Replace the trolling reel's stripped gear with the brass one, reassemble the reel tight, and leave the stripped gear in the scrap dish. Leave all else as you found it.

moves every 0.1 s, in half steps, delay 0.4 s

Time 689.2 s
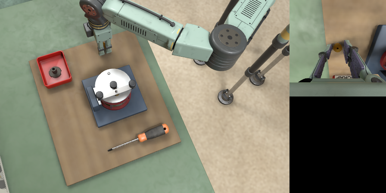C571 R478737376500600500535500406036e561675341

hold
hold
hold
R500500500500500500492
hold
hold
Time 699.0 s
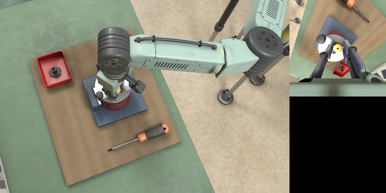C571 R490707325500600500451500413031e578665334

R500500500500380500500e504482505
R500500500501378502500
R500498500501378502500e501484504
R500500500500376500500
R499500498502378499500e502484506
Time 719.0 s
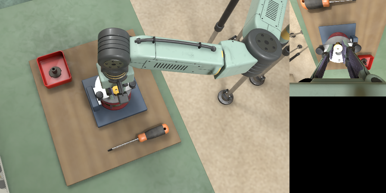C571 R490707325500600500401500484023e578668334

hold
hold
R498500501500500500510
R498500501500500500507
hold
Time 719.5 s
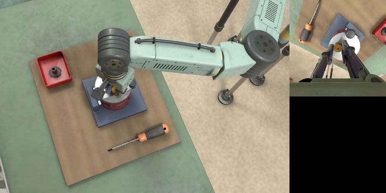C571 R490707325500600500419500558023e577669334

hold
R502500499500474500500
R502500499500430500500
R500500500500400500500e504492501
R500500500500386500500
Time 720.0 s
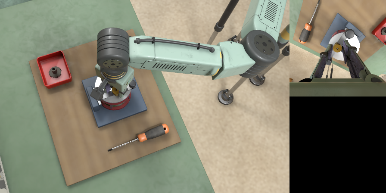C571 R490707325500600500419500558030e577669334

R500498500500386500500e501490502
R501500502500384500500
R500500500500384500500e507490502
R500500500500384500500
R500500500500386500500e501490502
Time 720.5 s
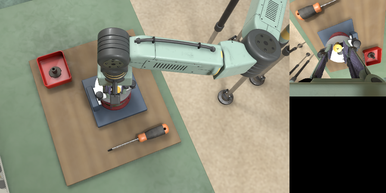C571 R490707325500600500400500500030e577668334

R500500500500388500500
R500500500500386500500e505488503
R500500500501384502500
R500500500500386500500e503488503
R500500500500386500500
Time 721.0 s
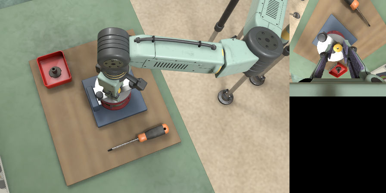C571 R490707325500600500460500408030e578666334

R500498500500384500500e503486503
R500500500501386502500
R500500500500384500500e504482505
R500500500500386500500
R500498500500412500470
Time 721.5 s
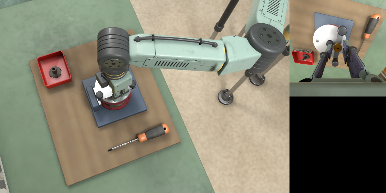C571 R490707325500600500551500414030e578663335

R500500500501456502500
hold
R500500500500498500500
hold
hold
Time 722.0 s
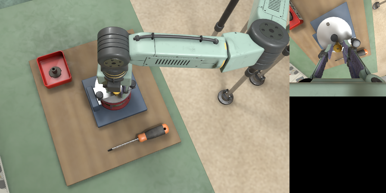C571 R490707325500600500600500497029e579660336

hold
hold
R499500498500526500500
R499500498500570500500e497506499
R500500500500604500500
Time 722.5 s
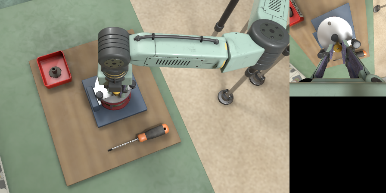C571 R490707325500600500600500500023e579660336

R500500500500616500500e497510497
R499500498500614500500
R499500498500616500500e499510498
R499500498500616500500
R498500501500614500500e496510499
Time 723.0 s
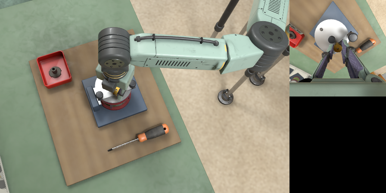C571 R490707325500600500586500449023e579661335

R498500501500614500500
R498500501500614500500e497508499
R498500501498616501500
R498500501498614501500e497508499
R498500501500616500500
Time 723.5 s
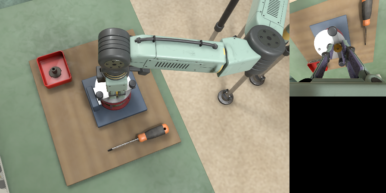C571 R490707325500600500499500400023e579664334

R498500501500616500500e500506500
R498500501500616500500
R499500503500618500500e502506499
R499500503501602502500
R500500500500464500500
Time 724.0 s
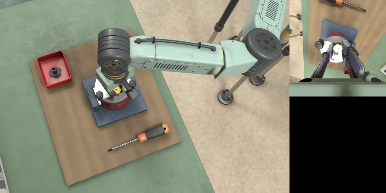C571 R490707325500600500414500449023e578667334

hold
hold
hold
hold
R501500497500494500510
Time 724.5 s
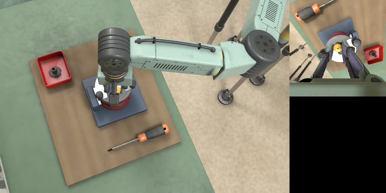C571 R490707325500600500400500492024e577669334

hold
hold
hold
R500492500
R500478500
R504458501499496503500e504472505
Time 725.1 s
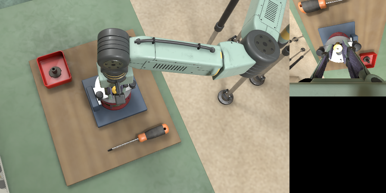C571 R490707325500600500401500483026e577669334

R514436504497488505500e516460503
R532428509495476510540e546462494
R551442515493464517540e574472481
R564458518491456519540e598480478
R571462518492452521540e602478483
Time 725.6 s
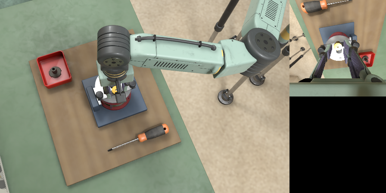C571 R491703325500600500402500481034e577666334

R571462520492450521540
R571460520492450521540
R562466516493456519536
R548474512497466516500
R530484507499478509500e537486505
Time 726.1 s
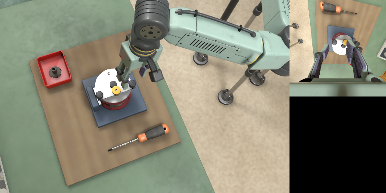C571 R504688328487599490414484452055e597658331

R514494504
R503498501
hold
hold
R500500500500500500500
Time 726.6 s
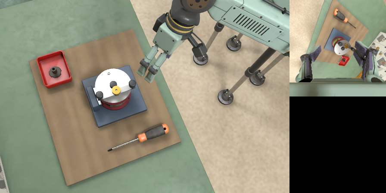C571 R518680332476595478439468427099e616654331

hold
hold
hold
hold
hold
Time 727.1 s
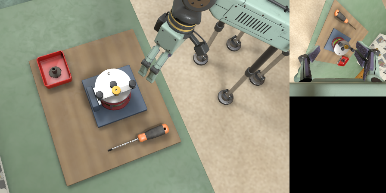C571 R518680333477595478440468426099e616653332

hold
hold
hold
hold
hold
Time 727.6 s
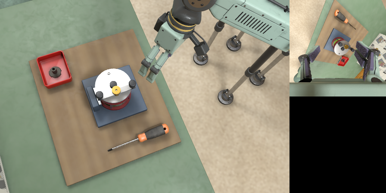C571 R518680333477595478440468426099e616653332

done
